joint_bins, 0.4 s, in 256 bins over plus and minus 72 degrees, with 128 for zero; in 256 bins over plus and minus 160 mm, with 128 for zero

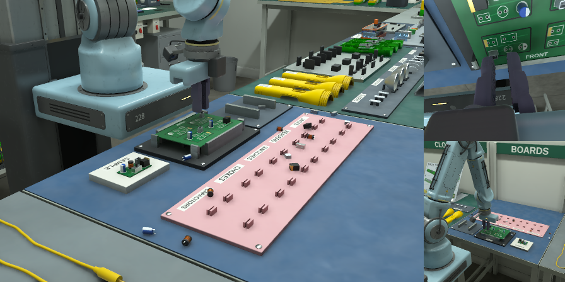R joints 17 24 5 141 -11 17 -12, 371 -72 52, 0 0 -100, 1 -100 0, 14. Torso joints 487. Base. Camera 839 -766 319, -50 78 -38, 84 54 0

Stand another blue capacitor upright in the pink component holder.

153 134 134 110 118 143 96 49 128 128 128 128
